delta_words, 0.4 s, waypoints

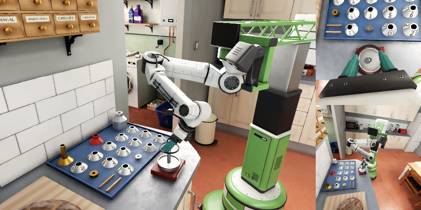R 53 556 835, -52 84 17, 32 0 95, 59. Base. Camera 689, 0 40 92, 100 -1 0

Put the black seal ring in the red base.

R down 14 near 2 tipaway 0 open 4 B500500500
